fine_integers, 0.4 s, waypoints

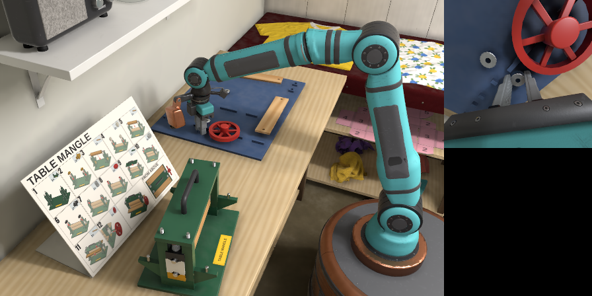R 785 6 24, 0 0 -100, -77 64 0, 25. Base. Camera 299 1205 934, 25 -75 -61, -94 -33 1
78496,648,2398,13308,-28444,38,2453,0,0,0

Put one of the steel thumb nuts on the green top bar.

78471,706,4251,13430,-28374,29,1360,-6,-14,1
